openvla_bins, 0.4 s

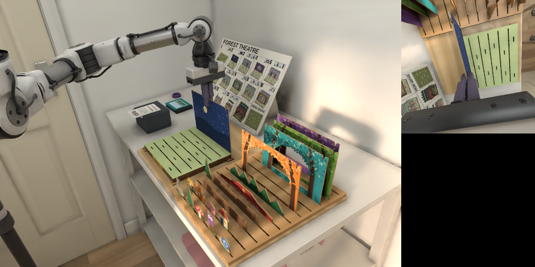R 25 -101 971, 11 87 47, -86 33 -40, 2. Base. Camera 591, -9 -86 -50

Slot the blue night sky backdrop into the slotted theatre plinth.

110 131 140 128 128 128 0 128 128 128
